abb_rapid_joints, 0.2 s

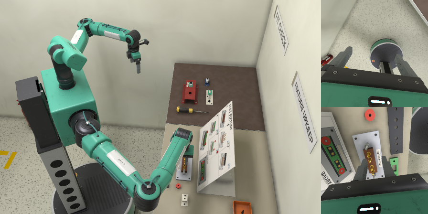R joints 79 72 -89 116 -97 83 -16, 487 -382 78, -1 0 -100, -87 50 1, 36. L joints 96 62 -85 120 98 -98 59, 485 291 228, 0 0 -100, 0 -100 0, 110. Torso joints 623. Base. Camera 41 -1209 1437, 26 65 -71, 92 -39 -2
T_ROB_R: MoveAbsJ [79.2,72.2,-89.2,116.2,-97.1,83.0,-15.8], vmax, fine, tool0;
T_ROB_R: g_MoveTo 36.5;
T_ROB_L: MoveAbsJ [95.9,62.0,-84.7,120.1,97.7,-97.7,58.8], vmax, fine, tool0;
T_ROB_L: g_MoveTo 110.0;
Set_torso [623.0];
Set_base [0.0,0.0,0.0];

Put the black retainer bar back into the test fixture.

T_ROB_R: MoveAbsJ [77.8,77.6,-89.1,123.4,-98.1,82.5,-13.9], vmax, fine, tool0;
T_ROB_R: g_MoveTo 52.5;
